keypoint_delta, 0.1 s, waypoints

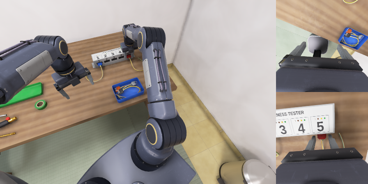R -66 650 741, -8 98 19, 93 1 37, 43. L -263 477 323, 0 100 0, 76 0 65, 110. Base. Head -40 57. Camera 1530, 0 84 54, 100 0 0

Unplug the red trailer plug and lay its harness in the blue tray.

R497518504501500501500499502 L500500499 B499499500 E498498
